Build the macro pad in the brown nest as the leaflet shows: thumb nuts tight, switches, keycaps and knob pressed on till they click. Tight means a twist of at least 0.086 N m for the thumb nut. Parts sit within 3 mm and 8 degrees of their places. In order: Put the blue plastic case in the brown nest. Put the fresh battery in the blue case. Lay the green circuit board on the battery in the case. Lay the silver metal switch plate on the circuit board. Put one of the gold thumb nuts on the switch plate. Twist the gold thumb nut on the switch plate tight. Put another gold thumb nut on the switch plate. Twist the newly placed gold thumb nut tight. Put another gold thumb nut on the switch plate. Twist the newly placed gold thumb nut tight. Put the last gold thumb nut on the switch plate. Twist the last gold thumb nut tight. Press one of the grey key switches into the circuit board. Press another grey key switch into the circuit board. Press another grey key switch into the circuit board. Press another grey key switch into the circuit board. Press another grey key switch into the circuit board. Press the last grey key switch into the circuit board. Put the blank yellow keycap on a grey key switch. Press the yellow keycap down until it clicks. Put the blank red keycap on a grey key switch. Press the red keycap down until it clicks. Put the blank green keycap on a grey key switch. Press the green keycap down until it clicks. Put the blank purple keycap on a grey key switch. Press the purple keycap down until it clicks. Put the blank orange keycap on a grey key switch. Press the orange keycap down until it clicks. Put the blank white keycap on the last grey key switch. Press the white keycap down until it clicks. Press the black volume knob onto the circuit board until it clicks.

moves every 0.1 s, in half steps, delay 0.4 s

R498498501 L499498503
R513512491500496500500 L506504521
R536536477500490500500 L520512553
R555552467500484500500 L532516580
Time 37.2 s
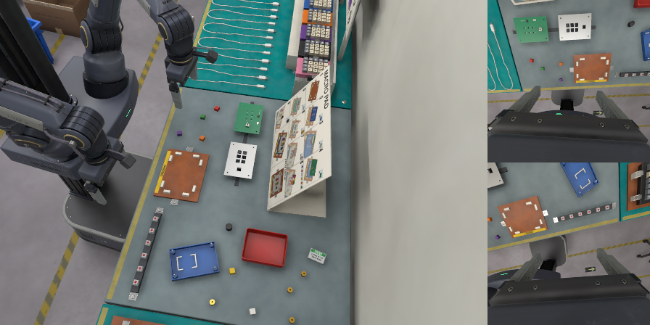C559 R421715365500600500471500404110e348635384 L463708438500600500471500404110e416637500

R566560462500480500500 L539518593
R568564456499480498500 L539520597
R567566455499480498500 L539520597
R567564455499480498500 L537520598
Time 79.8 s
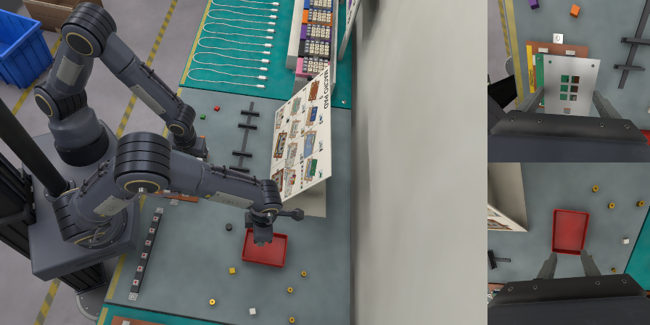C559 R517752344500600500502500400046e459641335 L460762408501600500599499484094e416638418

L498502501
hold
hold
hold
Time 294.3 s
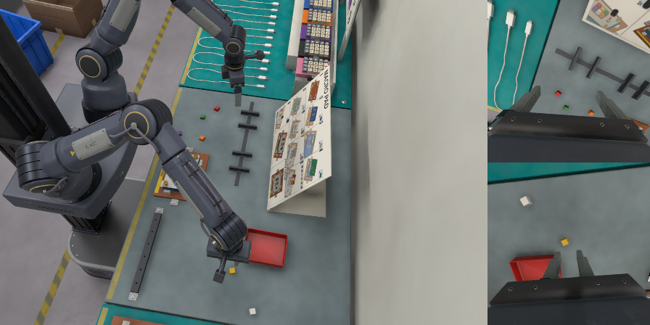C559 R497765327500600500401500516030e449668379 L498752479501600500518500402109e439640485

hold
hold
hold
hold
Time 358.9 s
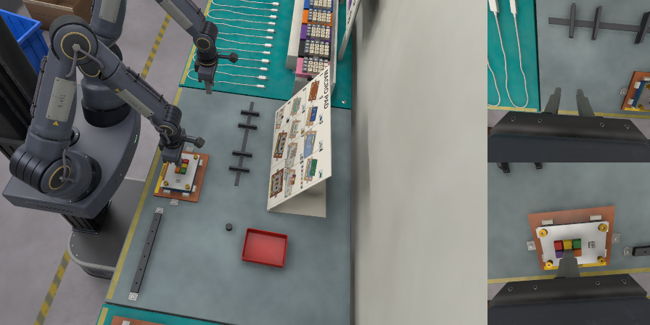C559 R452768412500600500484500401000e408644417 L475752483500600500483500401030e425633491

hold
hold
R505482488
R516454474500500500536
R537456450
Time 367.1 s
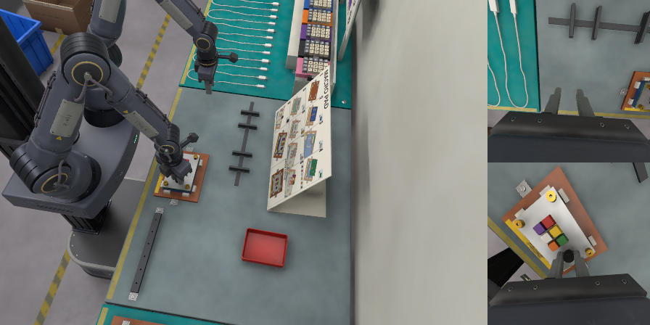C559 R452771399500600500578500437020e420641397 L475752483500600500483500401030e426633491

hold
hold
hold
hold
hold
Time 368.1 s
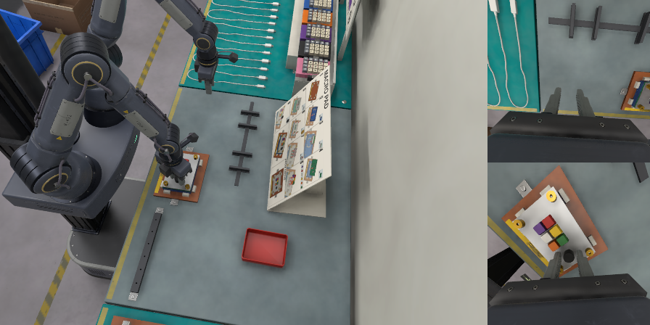C559 R452771399500600500578500437029e420641397 L475752483500600500483500401030e425633491

R496416488
R494416480
R494426476
R494436476e448476473
R494454480
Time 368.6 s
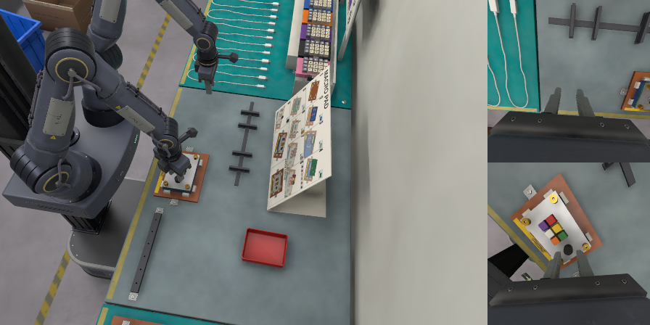C559 R452762398500600500578500437029e414637395 L475752483500600500483500401030e425633491

R496472488
R499486494
hold
hold
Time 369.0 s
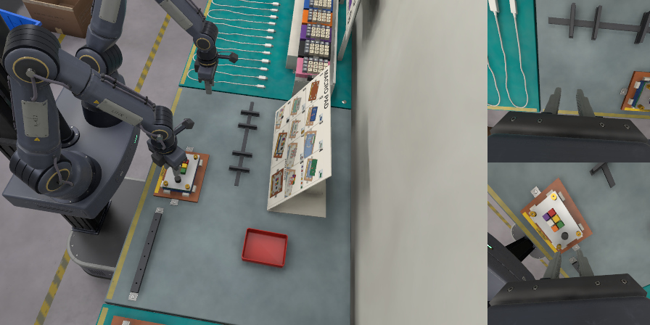C559 R451747394500600500578500437029e401629387 L475752483500600500483500401030e425633491

hold
hold
hold
hold
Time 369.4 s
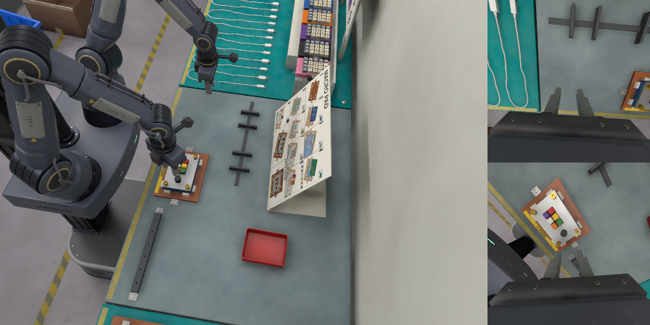C559 R451744393500600500578500437029e398628385 L476752483500600500483500401030e425633491

hold
hold
hold
hold
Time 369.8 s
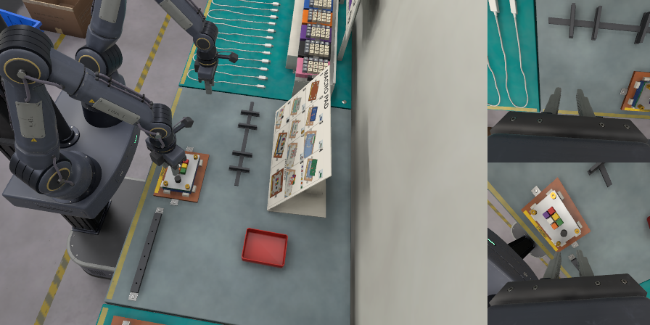C559 R451744393500600500578500437029e398628386 L475752483500600500483500401030e425633491

hold
hold
hold
hold
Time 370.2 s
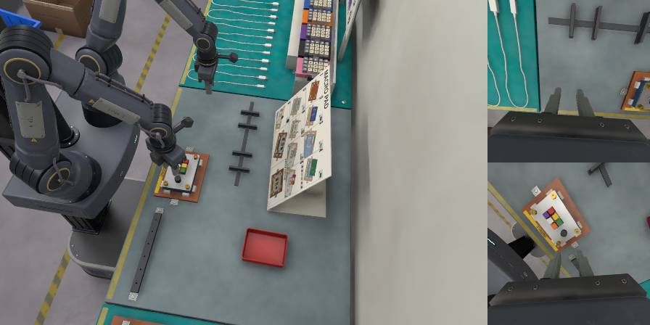C559 R451744393500600500578500437029e398628386 L475752483500600500483500401030e425633491

done
